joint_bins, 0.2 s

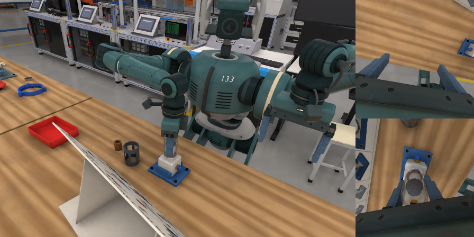R joints 108 15 -93 102 -73 88 -29, 379 10 109, 0 0 -100, -90 -43 0, 44. L joints -7 126 30 110 131 -94 34, 347 319 244, 0 0 -100, 0 -100 0, 110. Torso joints 254. Base. Camera 852 327 560, -72 -46 -52, -56 82 6

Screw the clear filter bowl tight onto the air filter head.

134 128 122 128 133 122 217 79 128 128 128 128 128 128 128 255 128 128 128 128
